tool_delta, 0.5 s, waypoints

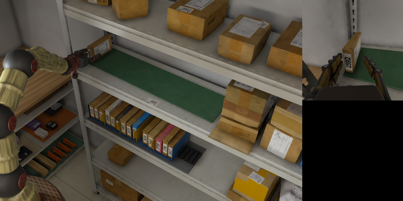R -320 1038 1540, 32 34 88, 94 0 -34, 67. Base. Camera 1483, 0 67 75, 100 0 0

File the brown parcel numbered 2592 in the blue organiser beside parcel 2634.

R501500505500500500460 B500500500
